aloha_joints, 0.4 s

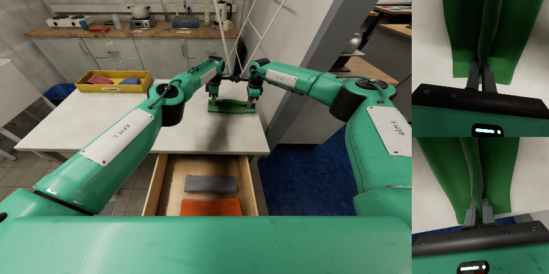R joints 89 27 -100 59 -84 82 -53, 753 -245 878, -3 0 -100, 99 -10 -3, 9. L joints 86 -17 -106 11 105 -85 -68, 775 -46 880, -4 0 -100, -99 10 4, 7. Torso joints 597. Base. Head 0 52. Camera 130 -2 1381, 62 0 -79, 0 -100 0
[1.506, -0.301, -1.847, 0.196, 1.833, -1.488, -1.182, 0.06, 1.557, 0.479, -1.750, 1.032, -1.471, 1.431, -0.927, 0.08, 0.597, 0.000, 0.000, 0.000, -0.001, 0.900]

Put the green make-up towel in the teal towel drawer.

[1.536, -0.203, -1.725, 0.397, 1.718, -1.510, -1.075, 0.04, 1.586, 0.493, -1.744, 1.064, -1.465, 1.458, -0.909, 0.04, 0.600, 0.000, 0.000, 0.000, 0.000, 0.901]
